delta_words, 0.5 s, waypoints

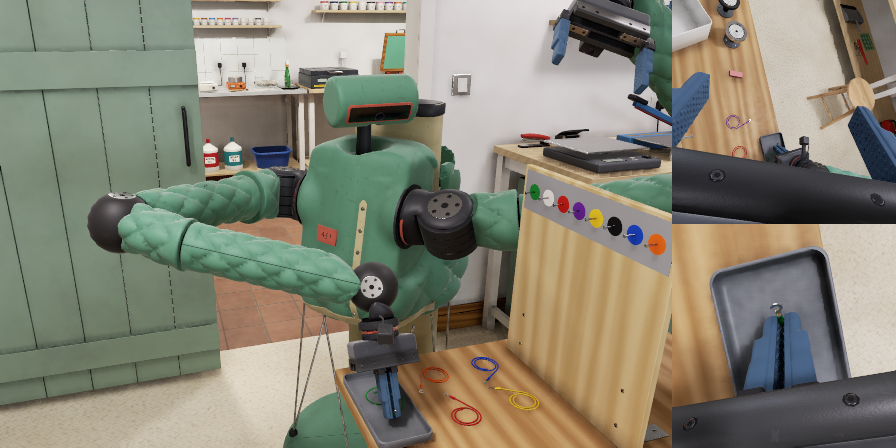R 91 606 789, 14 89 -44, -96 0 -30, 3. L 368 54 809, -31 61 -73, -94 -33 13, 110. Camera 637, 0 33 94, 100 0 0

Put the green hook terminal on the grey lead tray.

R left 1 up 1 near 1 open 23 L right 0 tipaway 0
